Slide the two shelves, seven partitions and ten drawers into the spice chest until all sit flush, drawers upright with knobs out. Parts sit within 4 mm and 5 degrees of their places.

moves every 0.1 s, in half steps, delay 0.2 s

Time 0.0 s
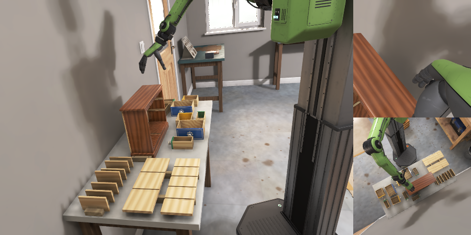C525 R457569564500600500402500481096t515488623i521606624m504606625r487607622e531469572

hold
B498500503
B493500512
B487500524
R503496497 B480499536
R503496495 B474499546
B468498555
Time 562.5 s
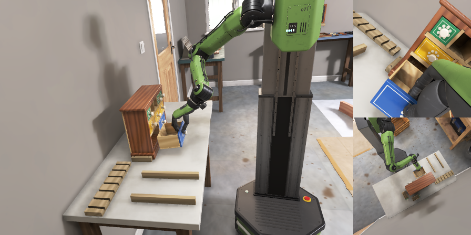C525 R485634505490600501401490506002t516538624i521555626m505554625r488554621e519557571

R481498508
R488498507500500503500
hold
hold
hold
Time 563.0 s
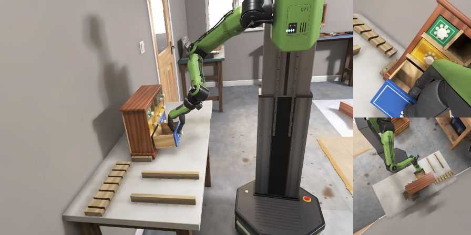C525 R480634507488599501401488506002t516538624i521555626m505554625r488554621e516554571

hold
R499498498
R497498500
R497498500
R497498500
R497498500
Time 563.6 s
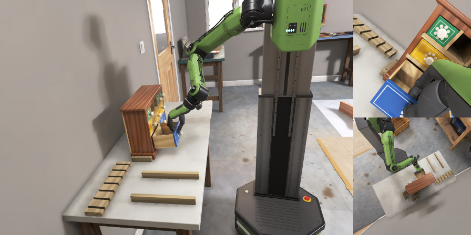C525 R480634507488599501401488506002t516538624i521555626m505554625r488554621e516554571

R494496502500498503500
R491494502
R491496502
R490498500
R488500502501500502500
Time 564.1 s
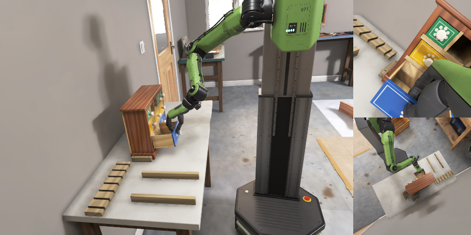C525 R478634507487599501401487505002t516538624i521555626m505554625r488554621e515553570

R490502500501502502500
R490504500501502502500
R491504502
R491502502501500502500
R490500500
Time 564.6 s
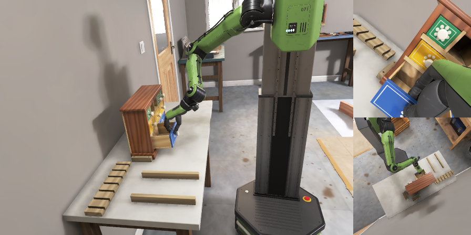C525 R475635507486599502401486506002t516538624i521555626m505554625r488554621e515554570

R490502500501500502500
R493500501
hold
R501498502
hold
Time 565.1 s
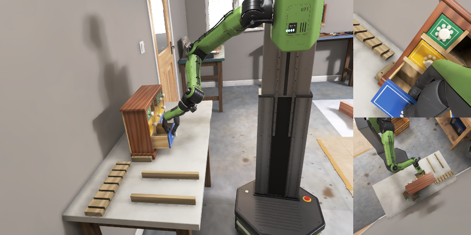C525 R473636508486599503401486506002t516538624i521555626m505554625r488554621e516555569

R498498501
R484500503500500503500
R473500504500498503500
R468500505500498503500
R474498506500500503500
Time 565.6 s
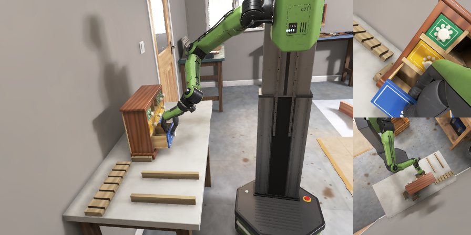C525 R471636508485599502401485506002t516538624i521555626m505554625r488554621e515554569

R486498501
R497498500501500502500
hold
hold
Rt503523491i499484494m500494497r500498499
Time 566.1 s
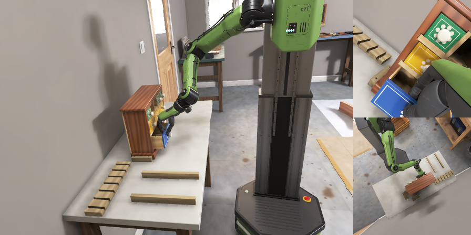C525 R466636509483599502402483505002t516538624i521555626m505554625r488553621e514553568

R500500500500500500500t501507498i500495498m500498499r500499500
Rt500499500i500501500m500501500r500501500
Rt500498500i500502500m500502500r500503500
Rt500497500i500503500m500504500r500504500
R501494502t500496500i500505500m500504500r500505500
R501478502498500504500t499493499i500509499m500507500r500507501
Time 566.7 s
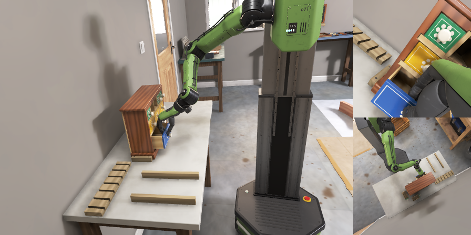C525 R466636509483599502402483505007t516535625i520557627m505556625r488555621e514553568

R504462499498498507500t499494499i500506499r500506501
R522464495t499498500r500505501
R543476493500500500500
R559488491502502496500i500499500
R567498490501502492500
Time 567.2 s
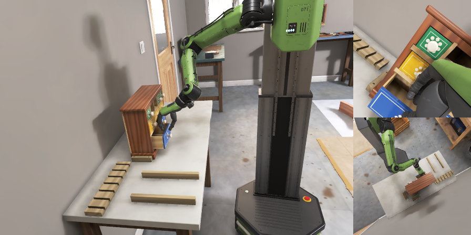C525 R469629509480598501402480504021t515528624i520565626m505563625r488564622e510546568

R564510490501500489500
R553522493502500486500
R537544498502502486500
R522562502500502484500
R517564502499500486500
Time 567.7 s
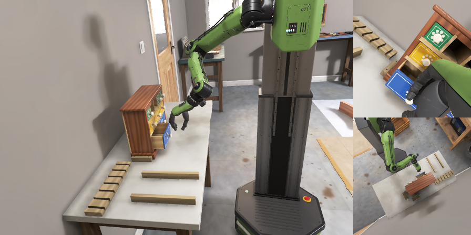C525 R485631506489599502401489505019t515529624i520564626m505563625r488564622e515553571

R517558499498500488500
R517546499500500490500
R512532498499500493500
R497516500
R481506502500500503500
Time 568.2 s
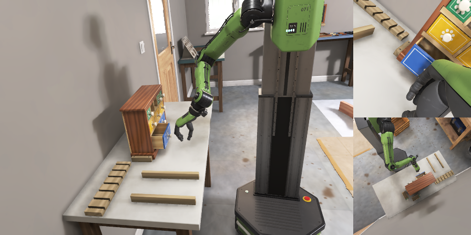C525 R490647507500600502400500506019t515529624i520564626m505563625r488564622e526566571

R473502504
R471500505501500504500
R473500504
R471500505498500504500m499501500
R473500504498498504500
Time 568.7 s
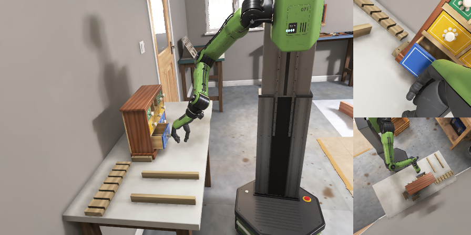C525 R485648507498600502400498506019t515529624i520564626m505563625r488564622e526566570

R471502505
R473502504501500504500
R473500504
R474500503500500503500
R477500503500500503500
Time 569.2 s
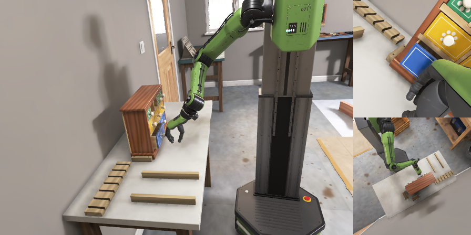C525 R477649509495600502400495505019t515529624i520564626m504563625r488564622e523564569

R487498503
R496498501
Rm501501501
hold
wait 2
Rm499499499
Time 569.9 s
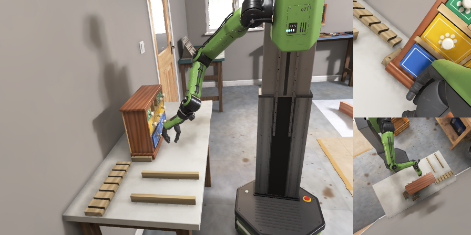C525 R473649509493600502400493505020t515529624i520564626m505565626r488564622e522564568

R502502499
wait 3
R497498500
R494498499
hold
R498500501500500500500
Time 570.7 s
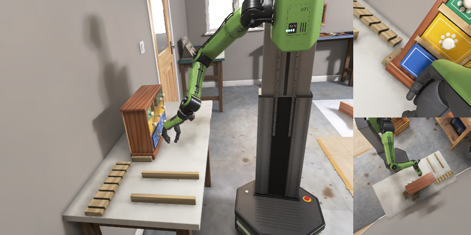C525 R473649509493600502400493505019t515529624i520564626m504563625r488564622e522564568

Rm501501500
R500500500
hold
R500502500
R497502503m500501501
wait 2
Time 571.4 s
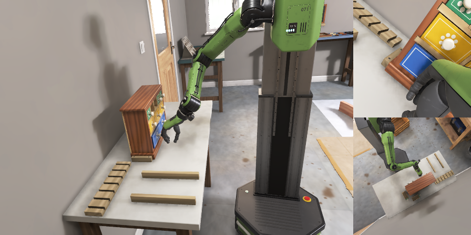C525 R472649509493600502400493505019t515529624i520564626m505564625r488564622e522564567

Rm499500500
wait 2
R499500498
R497500500
R497500500
R498500501500500500500
R500500500m500500499
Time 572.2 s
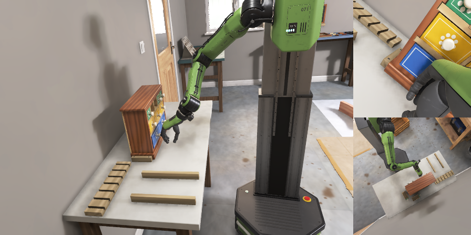C525 R471649509493600502400493505020t515529624i520564626m504564626r488564622e522564567

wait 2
R497500500
hold
R497500500m501501501
hold
Rm501501501
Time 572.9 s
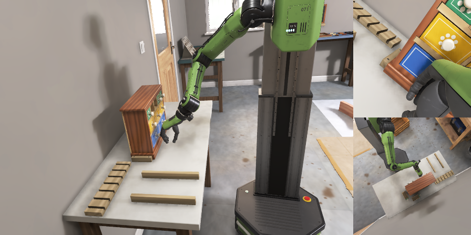C525 R471649510492600502400492505019t515529624i520564626m504564625r488564622e522564567

Rm500501500
hold
R500500500
R497502500
hold
R498500501
R498500501500498500500
Rm499501500
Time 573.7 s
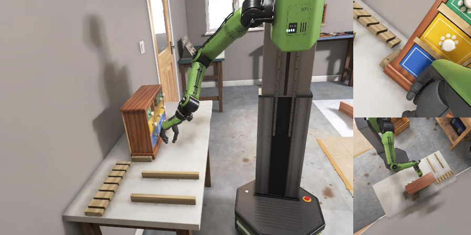C525 R470649509492600502400492505019t515529624i520564626m504564625r488564622e522564567

R500500500500500500500
R504500499
R526502497500502497500m500503501
R549502494499500493500
R553500493499500493500m501500500
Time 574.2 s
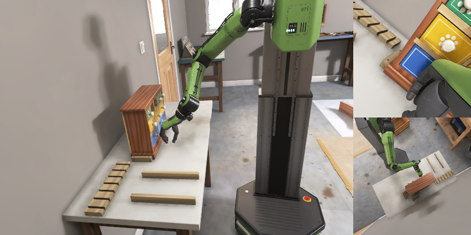C525 R471649509492600502400492505020t515529624i520564626m504564625r488564622e521564567

R547498491501500494500m500499500
R536500494501500494500
R527502496
hold
hold
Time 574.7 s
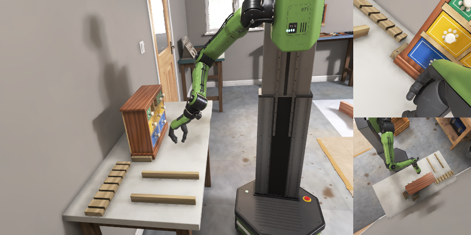C525 R483649508498600502400498505020t515529624i520564626m504564626r488564622e525565569

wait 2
Rt500499500i501502500
Rt500490502i501512502m500506501r500495497
R503500500t500476502i502527502m501520502r501482484
Rt500468500i502533500m502529502r502474463
Rt500469497i502529497m502530500r502482452
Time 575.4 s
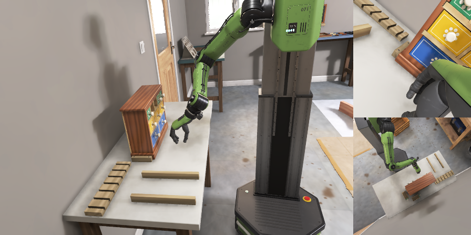C525 R484649507498600502400498505030t515524626i521571627m504567626r488561620e526566569

R500500500t500479496i501517496m502524497
Rr500501484
Rr500500495
Rr500501496
Rm500501500 B498500497
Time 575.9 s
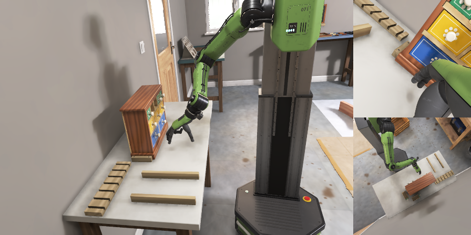C525 R484649507499600502400499505096t515489623i524605624m506605625r490539570e526566569

B490500486
B478501470
B467501454
R503498513498502501500 B458502443
B452503435
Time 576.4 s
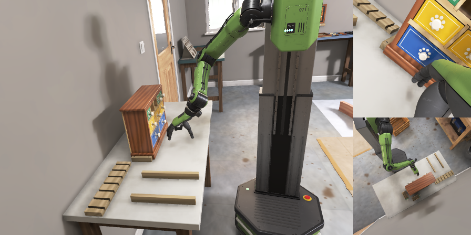C525 R485649521499600502401499511096t515488623i524606624m507606625r490540566e529566578

B450503431
B451503434
B455503439
B462502448
B472501463
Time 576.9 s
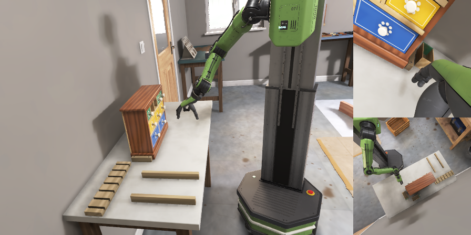C525 R497649579499600502407498536096t515488623i524606624m507606625r490540566e553566621

R498500494 B483501478
R495500491
hold
R498502494
hold
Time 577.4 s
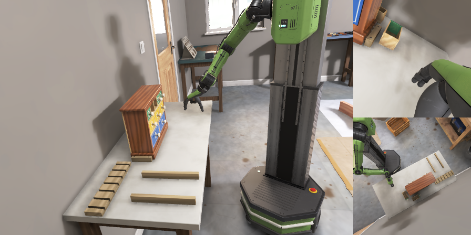C525 R506649601499600502411498545096t515488623i524606624m507606625r490540566e569566641

hold
hold
hold
hold
R500500500500500500500
